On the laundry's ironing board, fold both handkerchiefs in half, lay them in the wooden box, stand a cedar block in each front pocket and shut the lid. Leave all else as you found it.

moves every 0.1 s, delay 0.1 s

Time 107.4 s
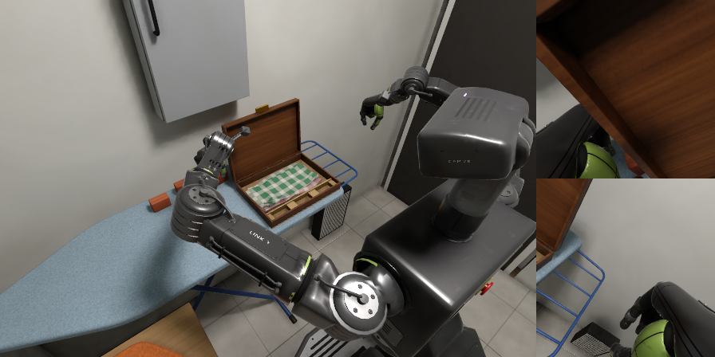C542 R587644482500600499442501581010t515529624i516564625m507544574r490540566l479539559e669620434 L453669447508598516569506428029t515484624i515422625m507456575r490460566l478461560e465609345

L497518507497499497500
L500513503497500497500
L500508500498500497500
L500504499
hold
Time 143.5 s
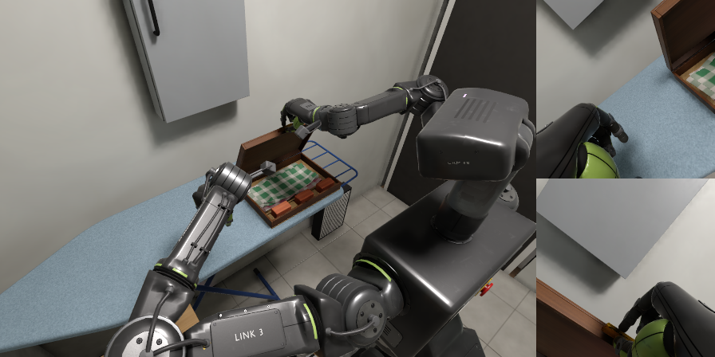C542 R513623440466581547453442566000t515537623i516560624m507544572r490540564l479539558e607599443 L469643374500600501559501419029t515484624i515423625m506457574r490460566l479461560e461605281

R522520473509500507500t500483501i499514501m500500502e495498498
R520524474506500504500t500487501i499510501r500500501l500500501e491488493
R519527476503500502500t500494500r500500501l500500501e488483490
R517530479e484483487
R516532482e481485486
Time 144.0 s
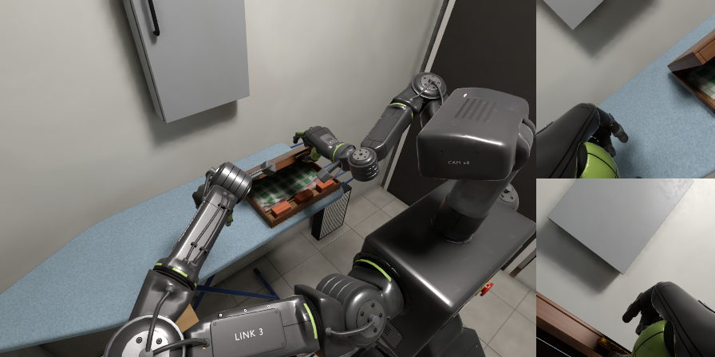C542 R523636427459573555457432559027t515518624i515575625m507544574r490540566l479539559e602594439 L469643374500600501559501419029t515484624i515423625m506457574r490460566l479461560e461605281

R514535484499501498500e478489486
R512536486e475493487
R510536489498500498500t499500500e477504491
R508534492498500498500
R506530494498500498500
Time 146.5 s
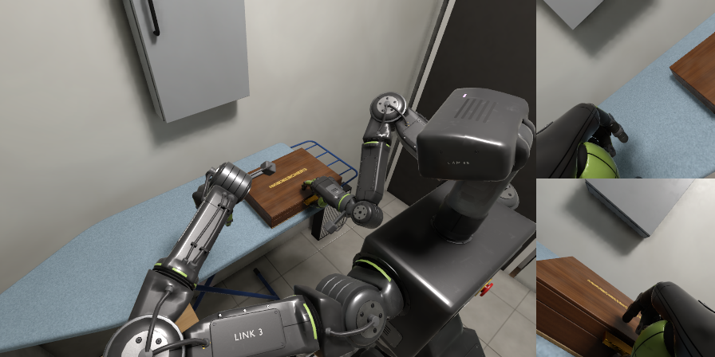C542 R529671418463578551454437563025t515520625i515575625m507544574r490540566l479539559e581607435 L469643374500600501559501419029t515484624i515423625m506457574r490460566l479461560e461605281

Rt500499500
hold
R501501500
Rt500499500
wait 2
R503501497499500499500i500501500
R505501495497501497500
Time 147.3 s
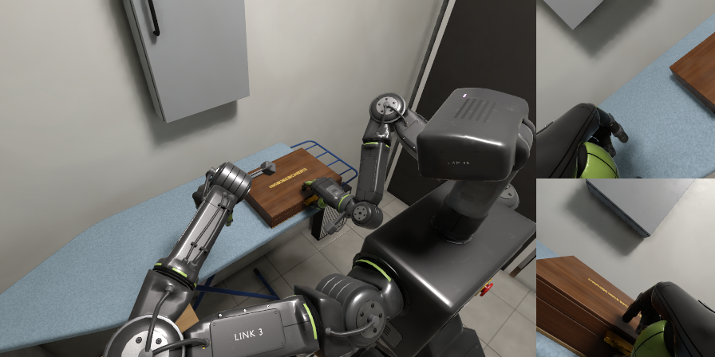C542 R530672418463578550454438563027t515519625i515576625m507544574r490540566l479539559e581607435 L469643374500600501559501419029t515484624i515423625m506457574r490460566l479461560e461605281

R507498492493501495500
R509493491490500493500i500499500
R510483493488500490500
R510473496487500489500e535467506
R509466498487500490500e541464505
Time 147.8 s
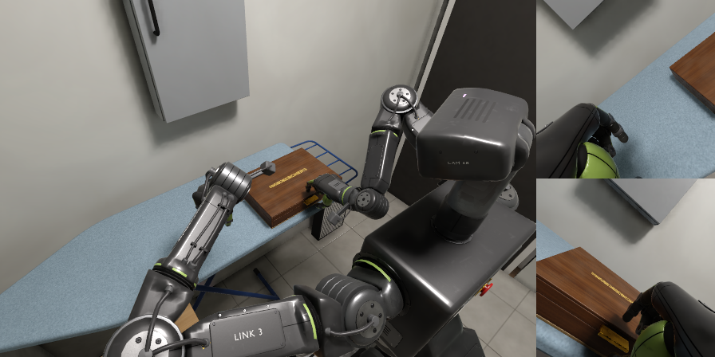C542 R534665413476591535447458574027t515518625i515576625m507544574r490540566l479539559e591599437 L469643374500600501559501419029t515484624i515423625m506457574r490460566l479461560e461605281

R509462499487500490500
R510460503487500491500
R512459508489500492500
R514460514491500493500
R514462517493500495500
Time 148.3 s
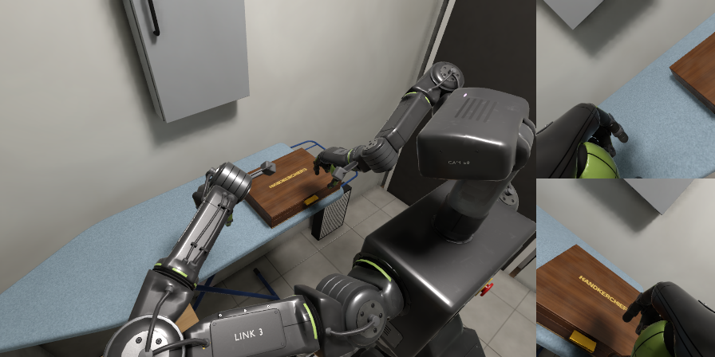C542 R540643415491599514443483580027t515518625i515576625m507544574r490540566l479539559e616587439 L469643374500600501559501419029t515484624i515423625m506457574r490460566l479461560e461605281

R511472514495500496500
R508482509497500497500
R504492504
hold
R501501500500500500500
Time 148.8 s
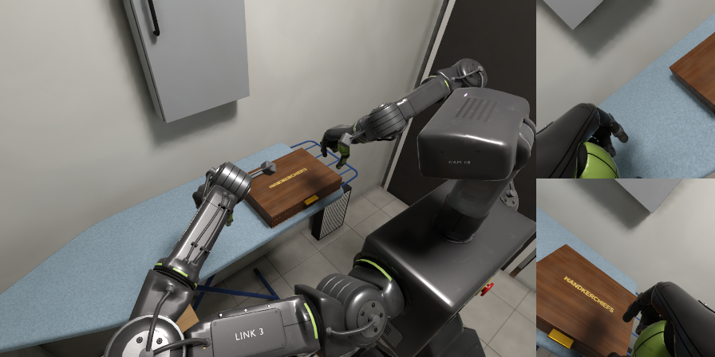C542 R543634419495599509442490581027t515518625i515576625m507544574r490540566l479539559e624586438 L469643374500600501559501419029t515484624i515423625m506457574r490460566l479461560e461605281

hold
hold
hold
hold
hold
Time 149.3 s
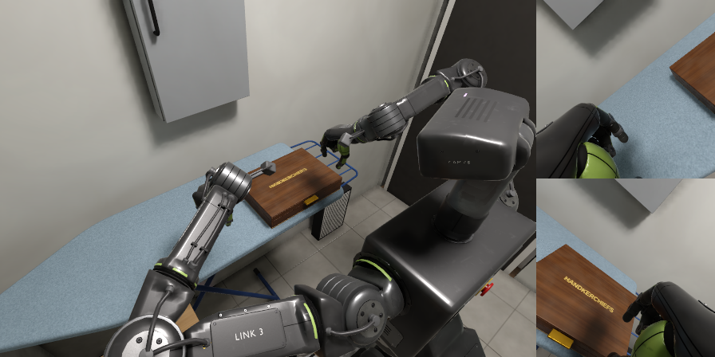C542 R543634420495599509442490581027t515518625i515576625m507544574r490540566l479539559e624586438 L469643374500600501559501419029t515484624i515423625m506457574r490460566l479461560e461605281

hold
hold
hold
hold
hold
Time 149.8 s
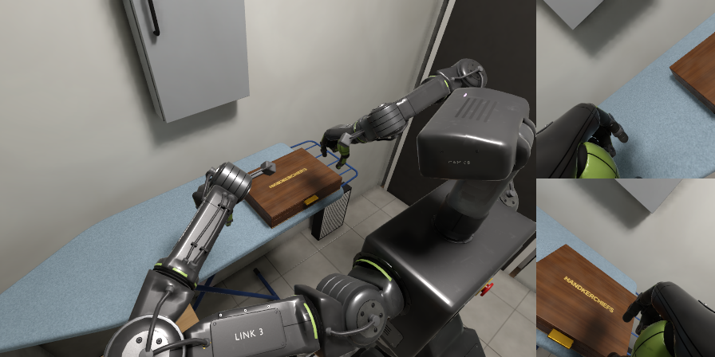C542 R543634420495599509442490581027t515518625i515576625m507544574r490540566l479539559e624586438 L469643374500600501559501419029t515484624i515423625m506457574r490460566l479461560e461605281

done
